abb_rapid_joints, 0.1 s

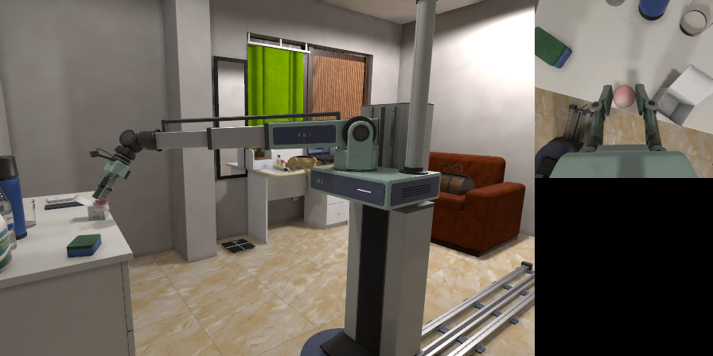R joints 38 87 186 178 30 -68 119, 827 -467 960, 55 16 -82, 28 -96 0, 37. Torso joints 691. Base. Camera 923 765 1212, -54 -82 -17, -84 55 0
MoveAbsJ [37.7,87.5,185.9,178.1,30.2,-68.1,119.1], vmax, fine, tool0;
g_MoveTo 37.1;
Set_torso [691.5];
Set_base [0.0,0.0,0.0];

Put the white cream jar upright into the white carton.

MoveAbsJ [40.6,88.9,204.2,196.5,31.0,-71.2,116.4], vmax, fine, tool0;
g_MoveTo 34.0;
